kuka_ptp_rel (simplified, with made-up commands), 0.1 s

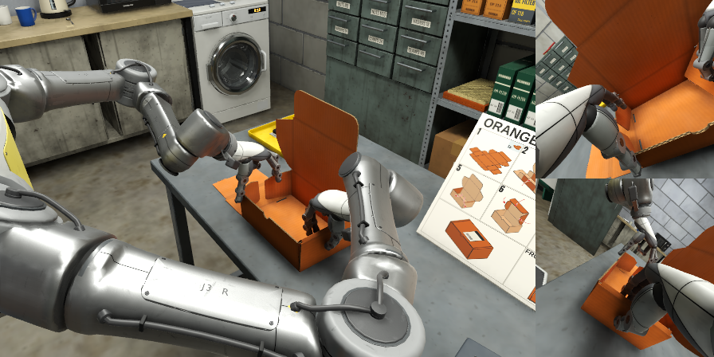R joints 59 56 -59 98 118 -56 -57, 611 -141 59, -2 22 -97, -8 97 23, 31, tips 14 25 134, 25 73 136, 7 72 135, -11 44 70. L joints 66 42 -82 127 27 -97 107, 586 66 80, 12 2 -99, -98 -16 -12, 102, tips 9 8 134, 26 -106 135, 2 -116 132, -11 -43 71. Torso joints 671. Base. Camera 155 -675 667, 44 71 -55, 84 -54 -3

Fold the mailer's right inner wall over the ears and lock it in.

R: GRIP(29.0)
L: GRIP(89.2)
L: SET_thumb({thumb_x 0.0, thumb_y 0.8, thumb_z -0.9})
L: SET_middle({middle_x 3.0, middle_y 2.5, middle_z 0.9})
